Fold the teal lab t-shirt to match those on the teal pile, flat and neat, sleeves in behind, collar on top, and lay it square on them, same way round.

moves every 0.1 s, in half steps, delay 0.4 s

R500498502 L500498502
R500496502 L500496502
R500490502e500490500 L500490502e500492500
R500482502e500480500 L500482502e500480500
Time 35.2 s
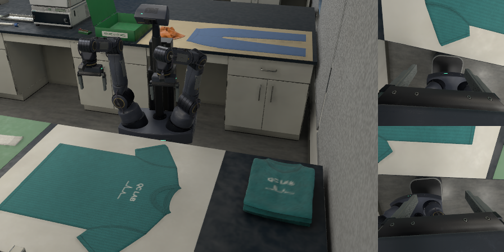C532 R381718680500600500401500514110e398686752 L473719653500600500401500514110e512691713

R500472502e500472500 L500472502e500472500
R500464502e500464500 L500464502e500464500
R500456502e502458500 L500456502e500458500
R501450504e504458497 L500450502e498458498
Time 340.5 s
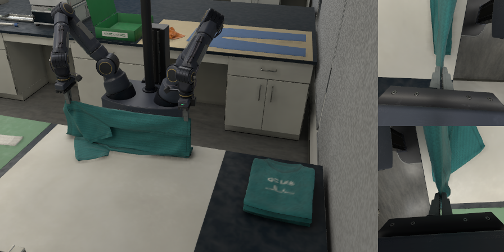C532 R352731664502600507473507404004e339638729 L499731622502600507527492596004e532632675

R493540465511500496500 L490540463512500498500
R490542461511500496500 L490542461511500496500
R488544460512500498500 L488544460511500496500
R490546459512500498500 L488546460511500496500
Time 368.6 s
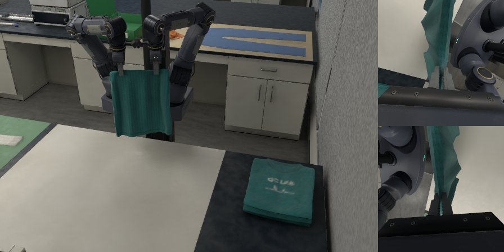C532 R428676634499597523504523403005e376635677 L467675636499598521496479598007e519624682

R513498526506516499500 L511498504506516499500
R513498524506514499500 L511498504506514499500e506506489
R513498522506512499500 L511498506504514499500e505506487
R512498520506512499500 L509498504504512499500e504504489
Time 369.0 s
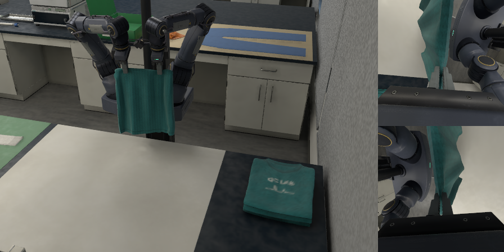C532 R432675640504596528489528405005e376633678 L471675636503596527511473596007e519625680

R510498518504512499500 L507498505506512499500
R508500519504510499500 L505498505504512499500
R504500511502506500500 L503500504
R501498506
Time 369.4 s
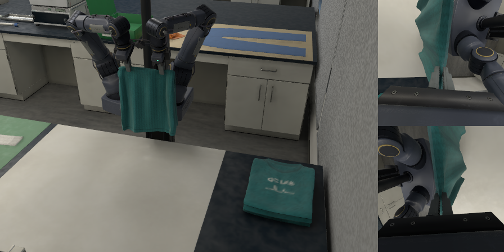C532 R435675644507595532480532408005e375633680 L473675636506595530520469593007e520626678

hold
hold
hold
hold
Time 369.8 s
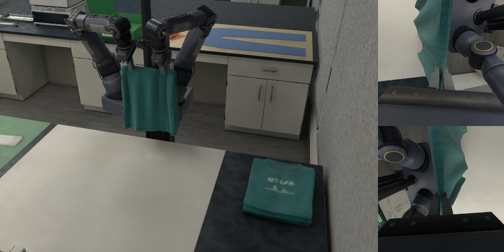C532 R437676647510594533474534410005e375632681 L474675636509594532526467591007e520626677

Le494496501
Le487494507
hold
Le487494507
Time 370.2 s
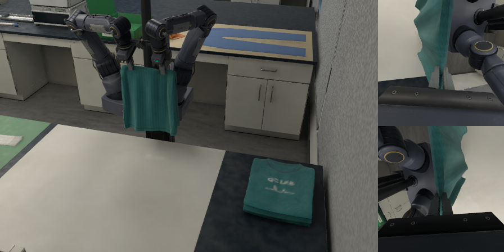C532 R437675647510594533474534410005e375632681 L474675636509594532525467591007e520626677

hold
Le487494507
hold
Le489496506
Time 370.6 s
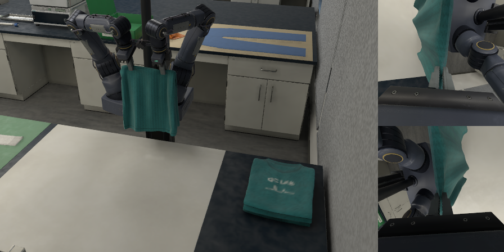C532 R437676647510594533474534410005e375632681 L474675636509594532525467591007e518625678

hold
Le489496504
hold
Le489496504
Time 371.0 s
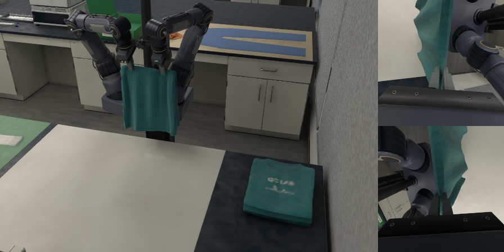C532 R437676647510594533474534410005e375632681 L474676636509594532526467591007e516623680

hold
Le489496504
hold
Le487494505
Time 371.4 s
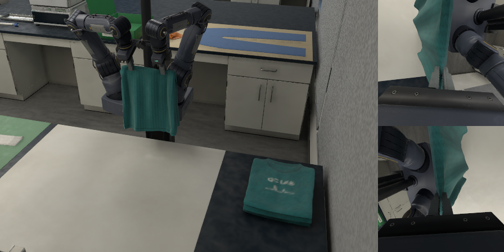C532 R437675647510594533474534410005e375632681 L474675636509594532525467591007e514623682

hold
Le485496507
hold
Le481494508
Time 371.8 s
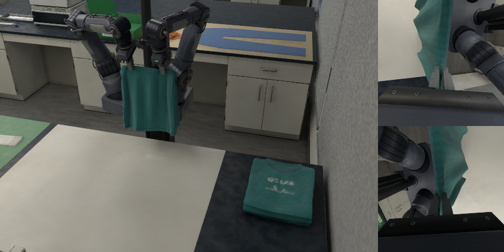C532 R437675647510594533474534410005e375632681 L474675636508594532525467591007e512622683

hold
Le479494508
Le474494512
Le470494512
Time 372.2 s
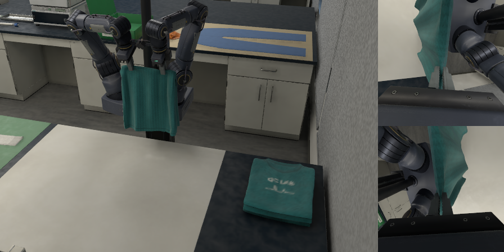C532 R437675647510594533474534410005e375632681 L474675636508594532526467591007e509621685

Le472494512
hold
hold
hold
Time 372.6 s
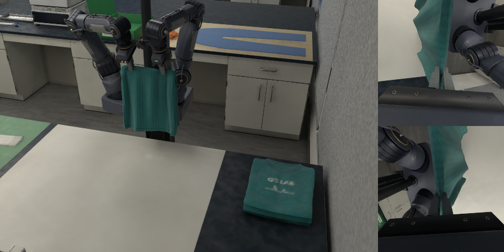C532 R437676647510594533474534410005e375632681 L474675636508594532526467591007e505620687

hold
hold
B499507500
B496520500
B494536500
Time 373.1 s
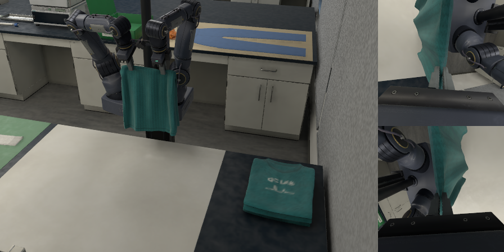C532 R437675647510594533474534410005e375632681 L474675636508594532526467591007e503619688

B492547501
B491550501
B491548500
B493539500
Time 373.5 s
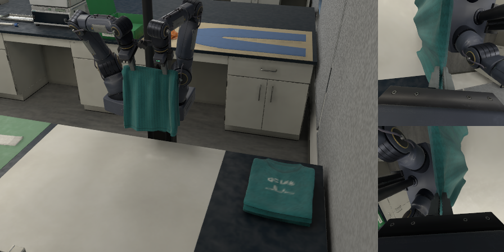C532 R444675646510594533474535410005e383632680 L481675636509594532525467591007e512619687

B495524500
hold
B500503500
B501504501
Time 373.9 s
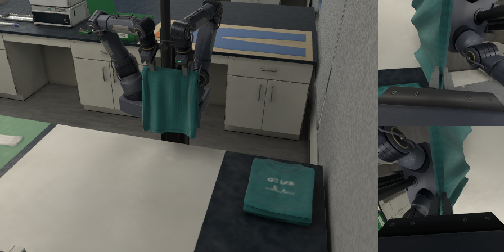C532 R466675644509594533474534410005e403632678 L503676634508594532525467591007e531619686

B500507500
B500509500
B500509500
B500507500
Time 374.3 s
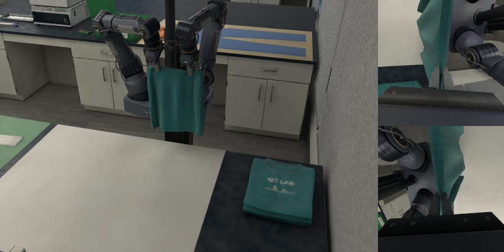C532 R467675644510594533475534410005e406632678 L504675633509594532525467591007e534619685

B500505500
hold
hold
hold
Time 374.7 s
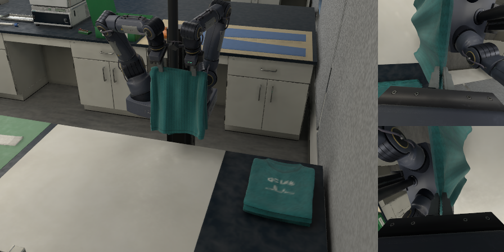C532 R472675643509594533475534410005e410632677 L509676632508594532525467591007e538619684

hold
hold
hold
hold
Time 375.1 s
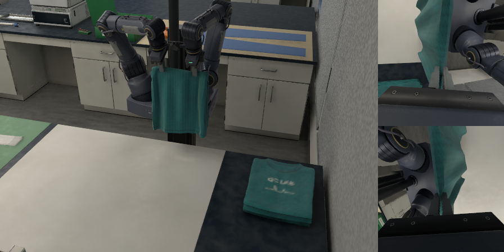C532 R472675643509594533475534410005e410632677 L509675632508594532525467591007e538619684

hold
hold
hold
hold
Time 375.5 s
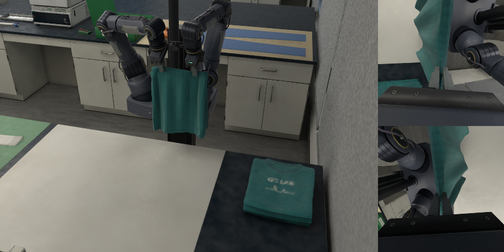C532 R472675643509594533475534410005e410632677 L509675632508594532525467591007e538619684

hold
hold
hold
hold
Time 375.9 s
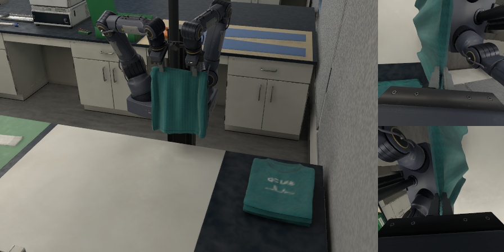C532 R472675643509594533475534410005e410632677 L509675632508594532525467591007e538619684

hold
hold
hold
hold
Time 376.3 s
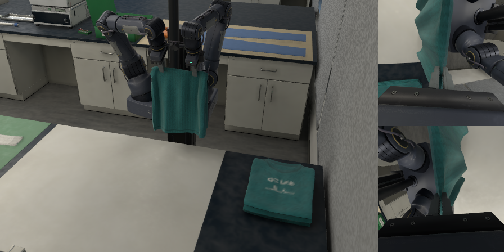C532 R472675643509594533475534410005e410632677 L509675632508594532525467591007e538619684

hold
hold
hold
hold
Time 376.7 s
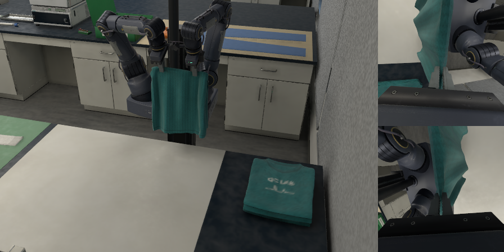C532 R472675643509594533475534410005e410632677 L509675632508594532525467591007e538619684

hold
hold
hold
hold
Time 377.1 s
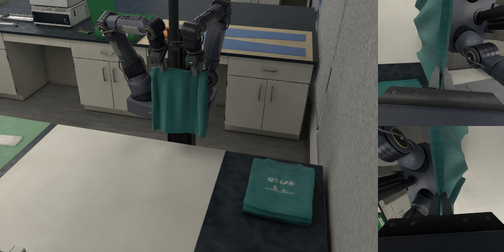C532 R472675643509594533475534410005e410632677 L509675632508594532525467591007e538619684

hold
hold
B499501500
B494506500
B488513500
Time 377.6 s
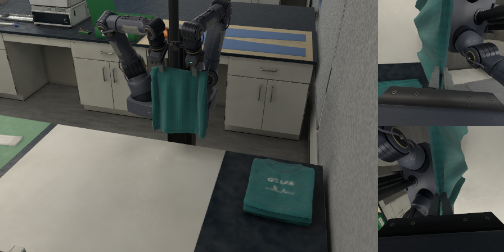C532 R472675643509594533475534410005e410632677 L509675632508594532525467591007e538619684

B486516500
B491510500
B498504500
B501502500
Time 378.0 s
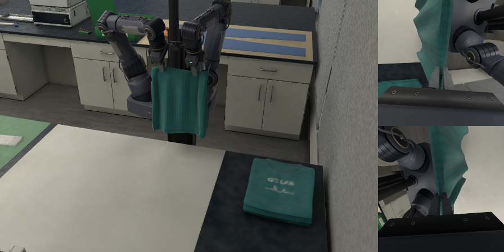C532 R473676643510594533475535410005e413632678 L511676633509594532525466591007e542619686

B501504500
B500507500
B500509500
B500510500
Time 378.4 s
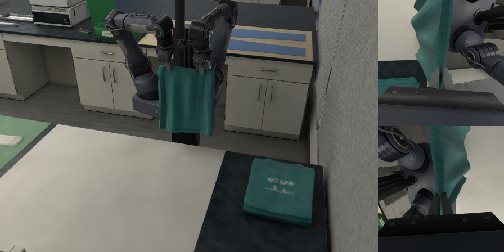C532 R479675646509594533475534410005e417632679 L516675635508594532525467591007e545619687

B500510500
B500509500
B500508500
B500506500
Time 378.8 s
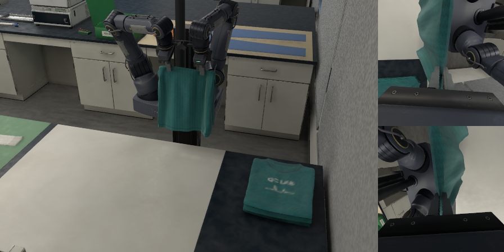C532 R482675645509594533475534410005e420632678 L519675634508594532525467591007e548619686

B500504500
hold
hold
hold
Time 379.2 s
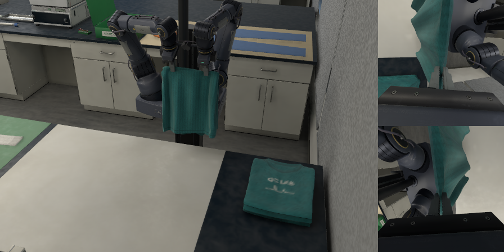C532 R485675644509594533475534410005e424632678 L522675633508594532525467591007e552619685

hold
hold
hold
hold
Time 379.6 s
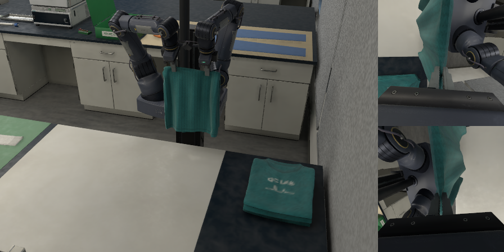C532 R486675644509594533475534410005e424632677 L523675633508594532525467591007e552619685

hold
hold
hold
hold
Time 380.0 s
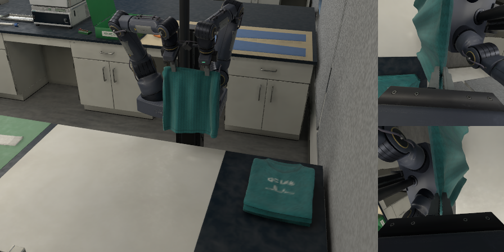C532 R486675644509594533475534410005e424632677 L523675633508594532525467591007e552619685

hold
hold
hold
hold
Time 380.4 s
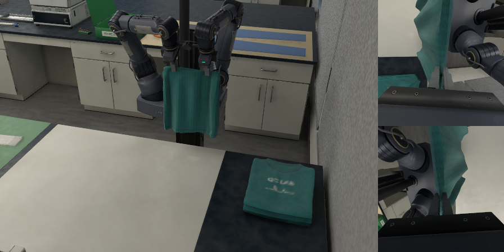C532 R486675644509594533475534410005e424632677 L523675633508594532525467591007e552619685

hold
hold
hold
hold
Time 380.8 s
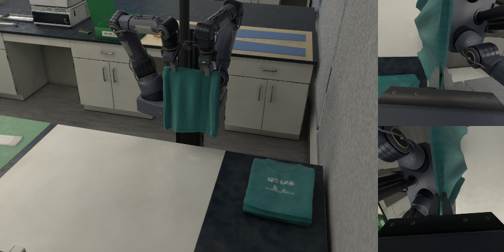C532 R486675644509594533475534410005e424632677 L523675633508594532525467591007e552619685

hold
hold
hold
hold
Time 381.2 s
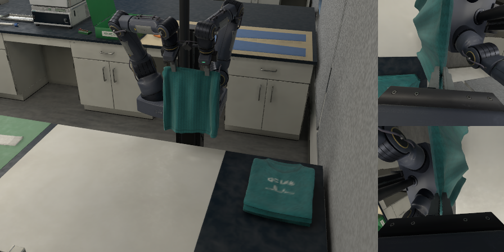C532 R486675644509594533475534410005e424632677 L523675633508594532525467591007e552619685

hold
hold
B497501500
B489505500
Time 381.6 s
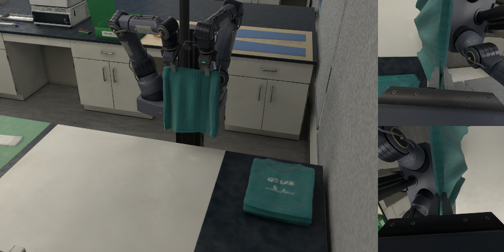C532 R486675644509594533475534410005e424632677 L523675633508594532525467591007e552619685

B482508500
B484507500
B493505500
B499508500
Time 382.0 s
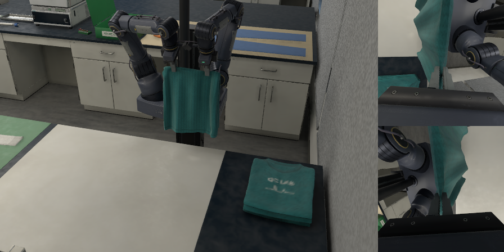C532 R486676644510594533475535410005e424632678 L523676633509594532525467591007e552619685

B501516500
B501525500
B500535500
B500543500
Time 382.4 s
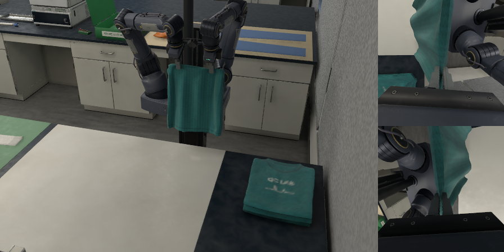C532 R491675649510594533475534410005e429632682 L528675638509594532525467591007e557619690

B500550500
B500556500
B500563500
B500566501
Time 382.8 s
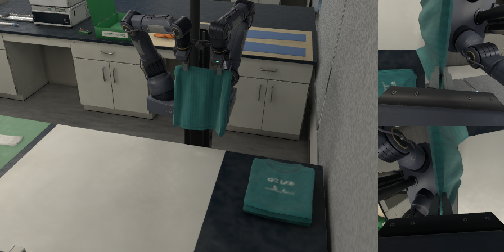C532 R504675645510594533475534410005e443632678 L542675634509594532525467591007e571619686

B500569501
B500570500
B500570500
B500570500
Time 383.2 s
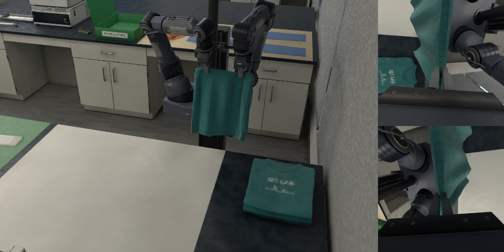C532 R530675637510594533475534410005e468632671 L567675627509594532525467591007e596619679

B500566500
B500563500
B500560500
B500552501
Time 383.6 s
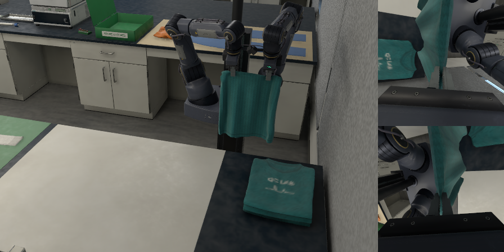C532 R559675629509594533475534410005e497632663 L596676619508594532525467591007e625619671

B500547501
B500537500
B500528500
B500520500
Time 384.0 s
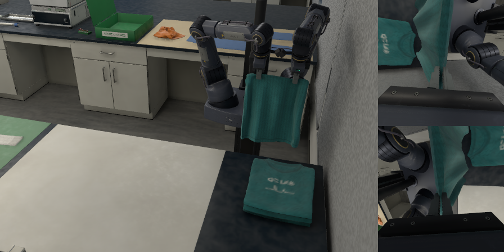C532 R584675622509594533475534410005e522632656 L621676612508594532525467591007e650619664

B500511500
hold
hold
hold
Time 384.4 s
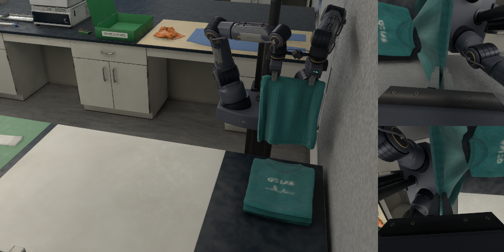C532 R596675619509594533475534410005e534632653 L633675609508594532525467591007e662619660

hold
hold
hold
hold
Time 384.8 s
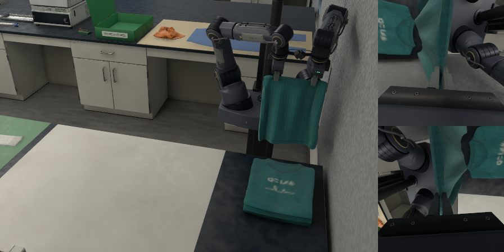C532 R597675619510594533475534410005e535632652 L634675608508594532525467591007e663619660

hold
hold
hold
hold
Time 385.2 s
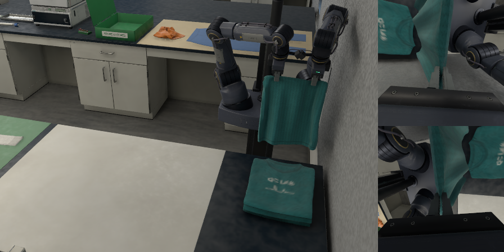C532 R597675619509594533475534410005e535632652 L634675608508594532525467591007e663619660

hold
hold
hold
hold
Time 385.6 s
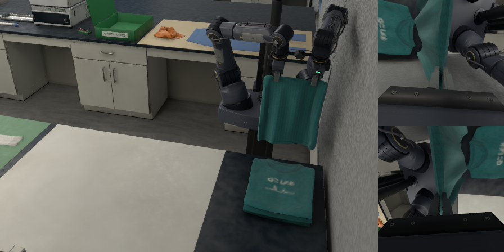C532 R597675619509594533475534410005e535632652 L634675608508594532525467591007e663619660

hold
hold
hold
hold
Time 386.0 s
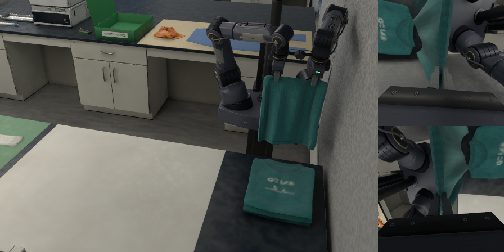C532 R597675619509594533475534410005e535632652 L634675608508594532525467591007e663619660

hold
hold
hold
R502508502 L502508502
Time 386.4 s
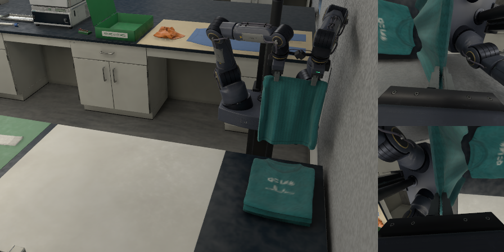C532 R597675619509594533475534410005e535632652 L634675608508594532525467591007e663619660

R502516502502502500500 L502516502502502500500
R504520501 L504520499
R504520499502502500500 L504520499502502500500
R504520499502502500500 L504520499502502500500
R504522499 L502520498504502497500
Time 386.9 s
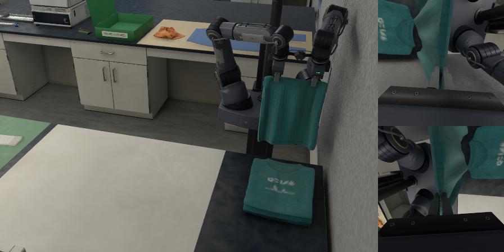C532 R597677619510594534475535410005e535632652 L634677608509594533525466591007e662619660

R502522498502502500500 L501522496
R501522496 L501524496502504500500
R502524498502502500500 L501522496
R502524498 L501524494
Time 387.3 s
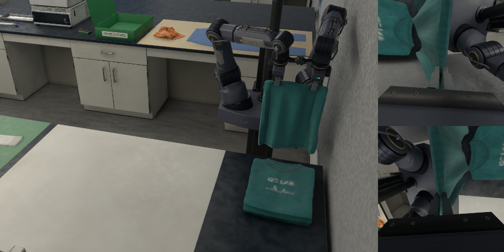C532 R598682618510593535474536411005e535633650 L635682607510593535526464590007e660619659

R499526494 L498524492
R496526493 L496526491
R496526489 L495526487
R494524483 L494526481
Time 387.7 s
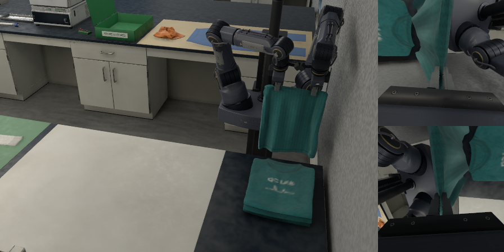C532 R599687617511593536473538411005e535634649 L636687605511593535527463589007e656619657

R493526477 L491526475e450504476
R490528471 L490526471e447508470
R487528466 L489528467e452512465
R486528462 L488528464500500500500e457514460
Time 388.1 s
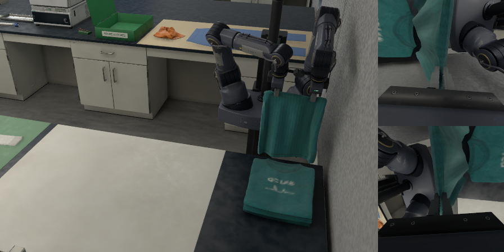C532 R598693614511593536473538411005e535636646 L635693602511593536527463589007e650619654

R487528458 L488528460
R487530456 L487530458
R487532458 L487530458
R485532458 L485532458
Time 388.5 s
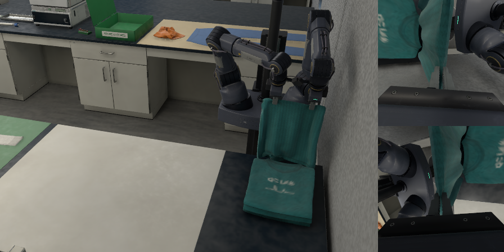C532 R596699607511593536473538411005e535639643 L633699596511593536527463589007e642621649

R485534458 L485534458
R488532462 L488534462
R494520479 L494520479
hold
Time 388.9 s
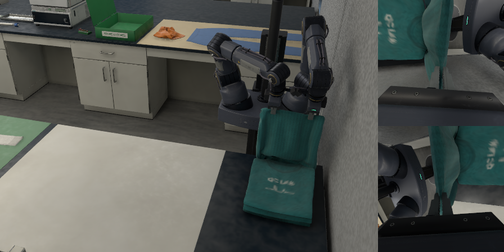C532 R592707596511593536473538411005e536645635 L629707585511593536527462589007e632626637

R498498502
hold
hold
hold
